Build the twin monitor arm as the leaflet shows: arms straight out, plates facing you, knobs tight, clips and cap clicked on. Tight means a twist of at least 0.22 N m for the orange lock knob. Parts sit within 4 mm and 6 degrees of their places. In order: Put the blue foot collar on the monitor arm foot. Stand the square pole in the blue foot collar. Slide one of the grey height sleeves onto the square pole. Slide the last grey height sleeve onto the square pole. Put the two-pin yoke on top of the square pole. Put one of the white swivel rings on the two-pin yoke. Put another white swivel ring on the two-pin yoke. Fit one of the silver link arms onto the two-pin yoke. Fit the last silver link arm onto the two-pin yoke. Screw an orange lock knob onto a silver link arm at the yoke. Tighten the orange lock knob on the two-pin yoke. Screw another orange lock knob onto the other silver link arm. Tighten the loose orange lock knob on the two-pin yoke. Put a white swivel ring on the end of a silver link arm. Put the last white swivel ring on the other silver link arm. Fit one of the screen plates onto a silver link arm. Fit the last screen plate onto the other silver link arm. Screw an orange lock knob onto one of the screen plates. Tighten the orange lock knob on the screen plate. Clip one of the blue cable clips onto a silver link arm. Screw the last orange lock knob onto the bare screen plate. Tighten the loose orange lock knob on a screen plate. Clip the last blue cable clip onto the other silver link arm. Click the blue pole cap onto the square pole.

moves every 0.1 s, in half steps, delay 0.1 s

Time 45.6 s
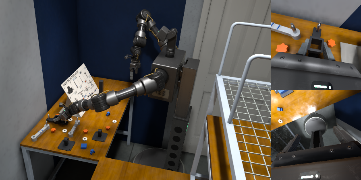C530 R514736711500600500533500594110e526627760 L373792631424562519524500597044e462716577

L531392509494512495500e502426458
L557390516493520491500e507420454
L582392519489530487500e516420447
L598396522488536485500e520426448
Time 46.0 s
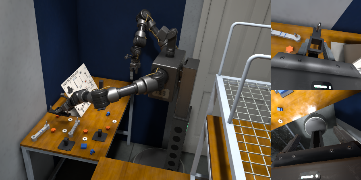C530 R514736711500600500533500594110e526627760 L380773633428566523533502595044e462703569

L604398525490540485500e521424454
L606400527492542485500
L608400529493544487500
L607402533493544487500
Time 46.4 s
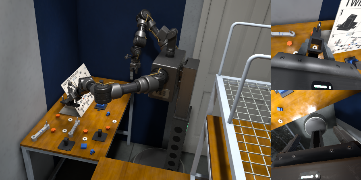C530 R514736711500600500533500594110e526627760 L400753638443574536557504582044e467689560

L608406544495548489500
L608412560499554490500
L608424580503560492500
L602436597505562492500e487470527
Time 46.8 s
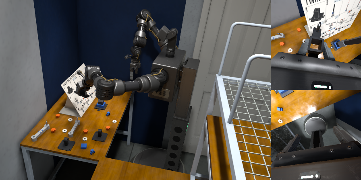C530 R514736711500600500533500594110e526627760 L420736647463578550580501560044e470680556

L593452614510564497500e477478544
L583466625514564497500e470488553
L575478633520562500500
L568486636524560503500
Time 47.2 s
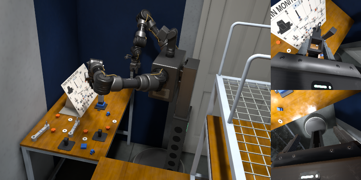C530 R514736711500600500533500594110e526627760 L437728669489575565598496522044e466675563

L562494633526556505500
L557502623527548507500
L540516583520532504500
L520526540512516503500
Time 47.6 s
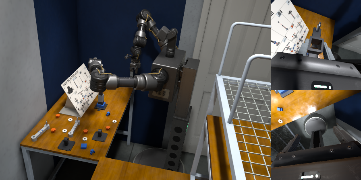C530 R514736712500600500533500594110e526627760 L448728693511564576599499487044e459680578

L507522511
hold
hold
hold
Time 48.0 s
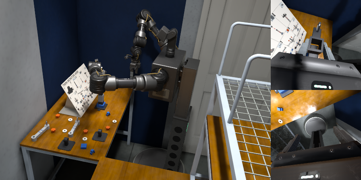C530 R514736711500600500533500594110e526627760 L450732696514561578598500483044e457685581

hold
hold
L500504498
L500512498
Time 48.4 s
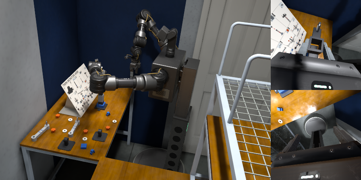C530 R514736712500600500533500594110e526627760 L450732696514562578598500483044e457685581

L500520498
L500526500e500508502
L502542500
L502558500
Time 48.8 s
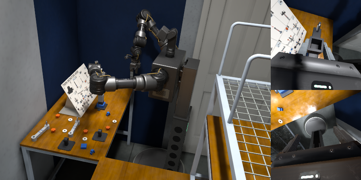C530 R514736711500600500533500594110e526627760 L450736696514561578598500483044e457687581

L502572500
L500572500
L500576500
L500576500
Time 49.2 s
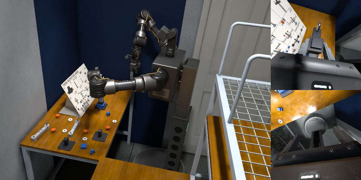C530 R514736711500600500533500594110e526627760 L450750696514561578598500483044e457694582

L502572498
L500564498
L500546498
L502528500
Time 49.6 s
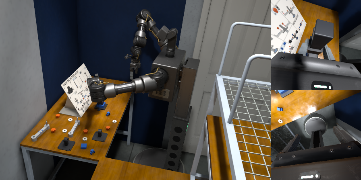C530 R514736711500600500533500594110e526627760 L450764696514562578598500483044e457702583

L502510500
hold
hold
L500500500500500500511
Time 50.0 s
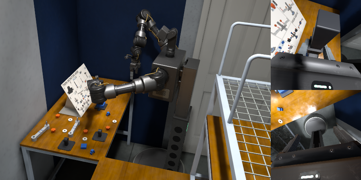C530 R514736711500600500533500594110e526627760 L450766696514562578598500483044e457705584

hold
hold
hold
L500500498
L498500484
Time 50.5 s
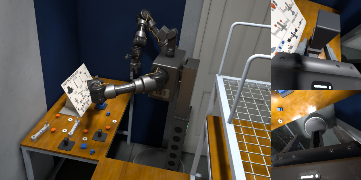C530 R514736711500600500533500594110e526627760 L450766696514561578598500483055e457705584

L496500465
L489500436498500500500e513484451
L483500412494500501493
L480502387486500503500
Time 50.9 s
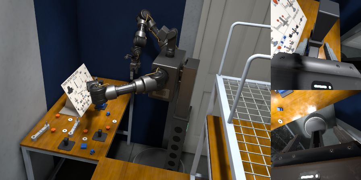C530 R514736712500600500533500594110e526627760 L448766688513562577599500483055e459704579

L481504373475500505500
L478506365467502507500
L477506359461502508500
L477512355459502508500e523444456
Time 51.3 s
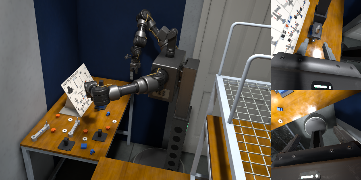C530 R514736711500600500533500594110e526627760 L445767663511574566598501482048e464696565

L477518355459502508500
L475526355459502508500
L475532355457502508500
L477538355457502508500
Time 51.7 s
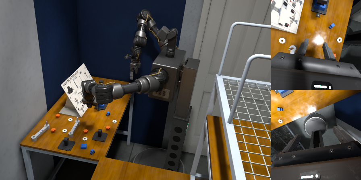C530 R514736711500600500533500594110e526627760 L440771635508589544598501481048e468688557

L477542359459504508500
L476548361459504508500
L476552365461502508500e505496492
L479556371463502508500e502504498
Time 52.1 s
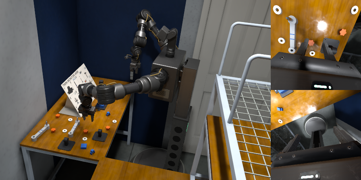C530 R514736711500600500533500594110e526627760 L436779608504598519598500479048e471686553

L482556387467502507500
L488554422476502503500
L492544463488500503500
L497528492
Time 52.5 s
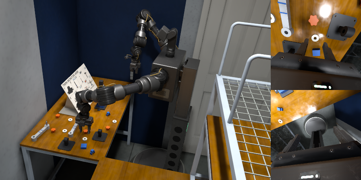C530 R514736711500600500533500594110e526627760 L433790589501600501598499478048e471688553

hold
hold
hold
hold
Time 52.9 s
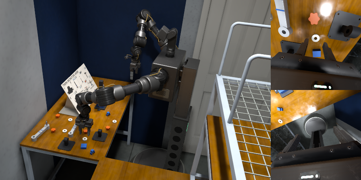C530 R514736711500600500533500594110e526627760 L433792589500600500598500478048e471690554

L500510500
L500522500
L500540500
L500550500
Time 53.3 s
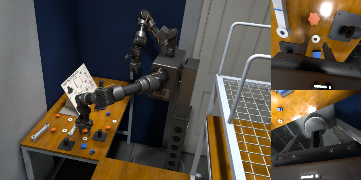C530 R514736711500600500533500594110e526627760 L433795589500600500598500478048e471691554

L500548500
L500534500500500502460
L500516500500500502460
L500504500500500500460
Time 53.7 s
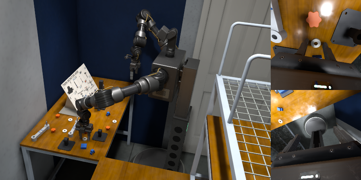C530 R514736711500600500533500594110e526627760 L433803589500600500598500478041e469696556

L500498500500500500466
L500496500
L500484500
L500466504
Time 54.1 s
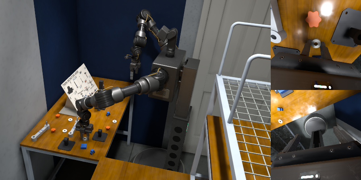C530 R514736711500600500533500594110e526627760 L433803589500600500598500478031e469696556

L504442523
L509426547
L514424580
L517434604e468460553
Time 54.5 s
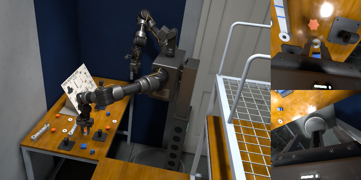C530 R514736711500600500533500594110e526627760 L434791595499600500598501478031e470691555

L519440621500498498500
L519442623
L521442623
L521440625500498500500
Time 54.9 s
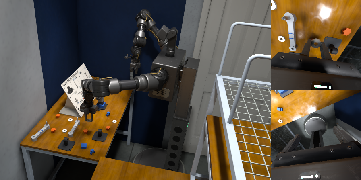C530 R514736712500600500533500594110e525627759 L437780617500600500598500479031e463684567

L521442623
L521442623500498500500e476460598
L521442623500498500500e484438611
L521442625500498500500
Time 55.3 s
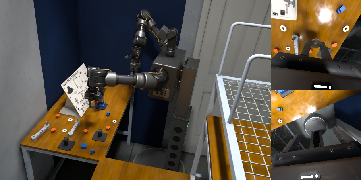C530 R514736711500600500533500594110e526627759 L441769641500600500598500481031e457678584

L519440623500498500500
L521442623
L520448617500498500500e511452610
L517460604e518452600
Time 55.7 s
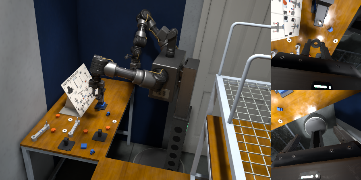C530 R514736711500600500533500594110e526627760 L445757665500600500598500482031e456668606

L511486570
L506514535
L499522506
L498512498
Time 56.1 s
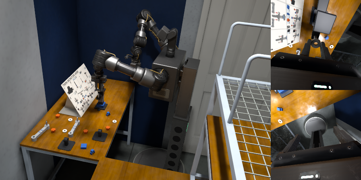C530 R515736712500600500533500594110e526627760 L447756677500600499598500482031e458663621

L498502498
hold
hold
hold
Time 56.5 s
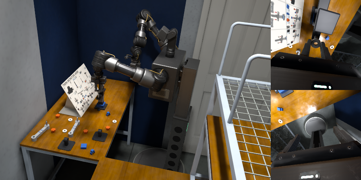C530 R514736711500600500533500594110e526627760 L447756677500600500598500482031e457664621

L500508500
L500516498
L500522500
L500522500
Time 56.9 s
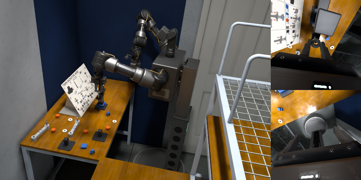C530 R514736711500600500533500594110e526627760 L447758677500600500598500482031e457665621

L500524502
L500528500502498500500
L500538500
L500544500
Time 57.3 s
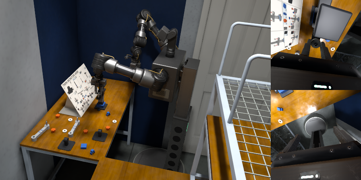C530 R514736711500600500533500594110e526627760 L447763677500600500599500483031e456668622

L500536500
L500522500
L500510500
hold
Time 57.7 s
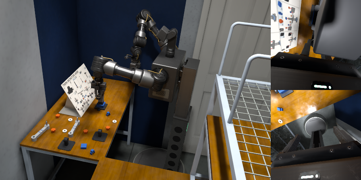C530 R514736712500600500533500594110e526627760 L447770677500600501599500483031e455673622

hold
hold
L500502500498500500512
hold
hold
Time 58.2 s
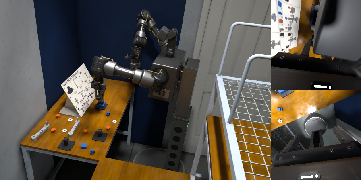C530 R514736711500600500533500594110e526627760 L447770677500600501599500483033e455674622

hold
L502496498
L502482498
L501466492500500500505
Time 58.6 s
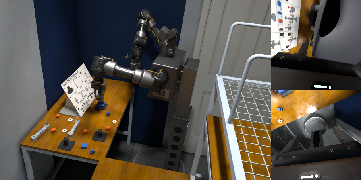C530 R514736711500600500533500594110e526627760 L447770677500600500599500483043e455674623

L500460458500502500500
L503468418
L516492383500504500500
L532514369e503498380
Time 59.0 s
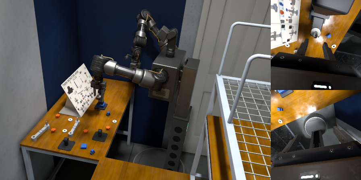C530 R514736712500600500533500594110e526627760 L447763667500600500598500482048e455669615

L557540381500504498500
L580558406
L601572440500504500500
L612578466
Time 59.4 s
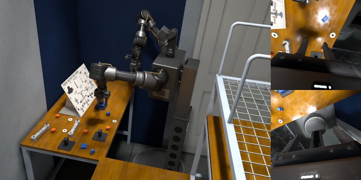C530 R514736711500600500533500594110e526627760 L459771646500600500598500480048e456672594

L610580487e486562535
L599578498500502498500
L566566503
L532552501
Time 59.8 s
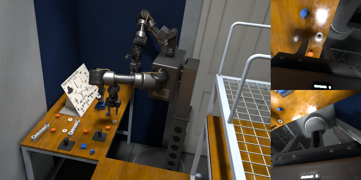C530 R514736711500600500533500594110e526627760 L479787643500600500598500478048e454684597

L508530501
hold
hold
hold
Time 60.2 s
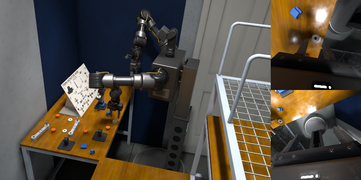C530 R514736711500600500533500594110e526627760 L482792643500600500598500478048e453691600

hold
hold
L500510500
L500524498
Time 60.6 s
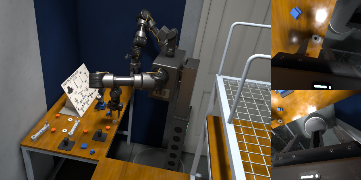C530 R514736711500600500533500594110e526627760 L481792644500600500598500478048e453691600

L500542498
L500552500
L500546500
L500532500500500502460
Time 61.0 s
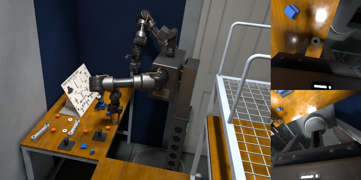C530 R514736711500600500533500594110e526627760 L481800643500600500598500478048e453697600

L500516500500500502460
L500506500500500500460
hold
L500500500500500500466
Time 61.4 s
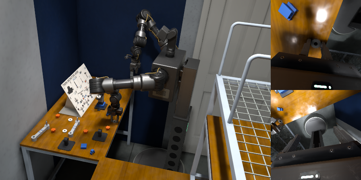C530 R514736711500600500533500594110e526627760 L481803643500600500598500478031e454701600

hold
L500496500
L500482500
L500464502
L502436504
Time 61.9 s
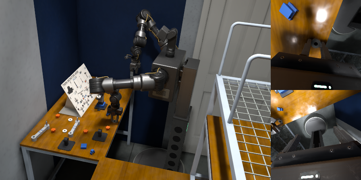C530 R514736711500600500533500594110e526627760 L481802643500600500598500478031e453700600

Re500502500 L503412510e497420514
L507398533
L514400562
L519404588
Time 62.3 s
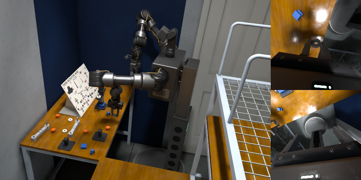C530 R514736711500600500533500594110e526627760 L482787646500600501598501478031e453687602

L521410605498498500500
L519416611e523422603
L510416614500498500500e531424592
L494422614e532436576
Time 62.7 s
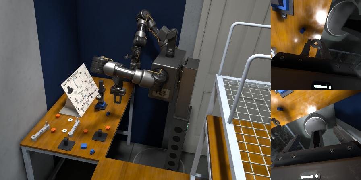C530 R514736712500600500533500594110e526627760 L485769665500600499598500479031e455671621

L476430616502498500500e531450568
L450444615e530466563
L428456611500498500500e526478559
L407472601500498500500e524494559
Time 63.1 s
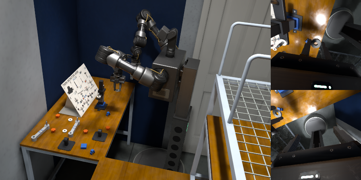C530 R514736711500600500533500594110e526627760 L481755687500600500598500480031e462660635

L394484591502496500500e522502559
L391498579
L396508568
L429522543
